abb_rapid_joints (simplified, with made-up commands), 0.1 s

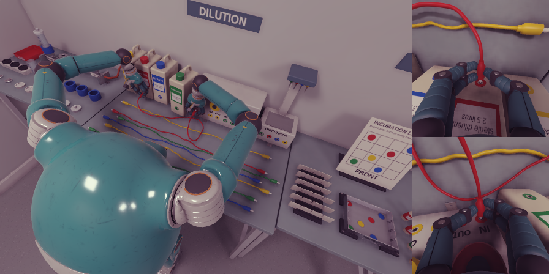R joints 93 30 -73 75 81 -73 -26, 563 28 53, 19 19 -96, -3 98 19, 8, tips 0 -13 144, 12 13 146, -12 12 146. L joints 74 73 -62 84 91 -73 -62, 556 352 55, 17 -12 -98, 0 99 -13, 8, tips 0 14 144, 12 -12 146, -12 -11 146. Torso joints 471. Base. Camera -150 -293 784, 61 20 -76, 41 -91 8
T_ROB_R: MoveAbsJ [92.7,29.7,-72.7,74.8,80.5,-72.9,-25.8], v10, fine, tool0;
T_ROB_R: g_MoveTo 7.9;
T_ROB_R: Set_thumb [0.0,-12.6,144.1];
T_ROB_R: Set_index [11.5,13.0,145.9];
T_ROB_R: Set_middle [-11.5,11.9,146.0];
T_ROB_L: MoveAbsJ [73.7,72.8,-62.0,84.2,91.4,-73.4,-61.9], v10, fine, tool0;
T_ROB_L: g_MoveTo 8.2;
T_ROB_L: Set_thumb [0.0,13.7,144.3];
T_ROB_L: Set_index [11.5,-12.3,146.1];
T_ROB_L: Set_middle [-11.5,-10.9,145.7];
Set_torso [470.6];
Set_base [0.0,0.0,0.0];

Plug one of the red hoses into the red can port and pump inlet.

T_ROB_R: MoveAbsJ [92.8,29.5,-72.6,74.3,80.6,-72.9,-26.1], v20, fine, tool0;
T_ROB_R: g_MoveTo 0.0;
T_ROB_R: Set_thumb [0.0,15.4,128.1];
T_ROB_R: Set_index [11.5,-12.0,133.0];
T_ROB_R: Set_middle [-11.5,-12.2,133.8];
T_ROB_L: MoveAbsJ [73.9,72.6,-62.0,83.7,91.4,-73.6,-62.1], v20, fine, tool0;
T_ROB_L: g_MoveTo 0.0;
T_ROB_L: Set_thumb [0.0,-15.4,127.3];
T_ROB_L: Set_index [11.5,13.5,132.1];
T_ROB_L: Set_middle [-11.5,11.7,134.1];
Set_base [-0.1,-0.1,0.0];
